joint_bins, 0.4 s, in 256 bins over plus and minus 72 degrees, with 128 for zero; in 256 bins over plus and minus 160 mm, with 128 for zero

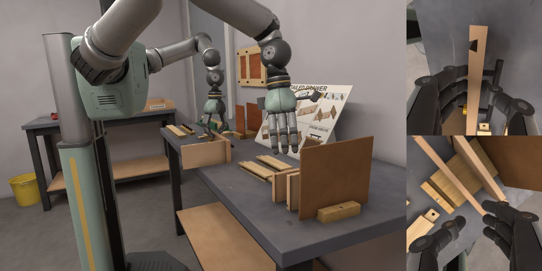R joints 126 37 -137 96 -71 16 -114, 568 -352 945, 4 -19 -98, -27 -95 17, 24, tips 0 -22 144, 23 20 146, 0 20 147, -23 20 146. L joints 111 33 -115 126 -64 11 17, 398 107 887, -7 -9 -99, 96 27 -10, 12, tips 0 16 145, 23 -14 146, 0 -14 145, -23 -14 146. Torso joints 679. Base. Camera 381 -1019 1141, -3 97 -22, 100 1 -7

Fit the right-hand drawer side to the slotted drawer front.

127 127 122 117 130 126 73 49 128 128 128 128 128 128 128 128 128 128 128 128 128 128 128 128 128 129 128 0 128 128 128 128 128 128 128 128 128 128 128 128 126 128 128 128
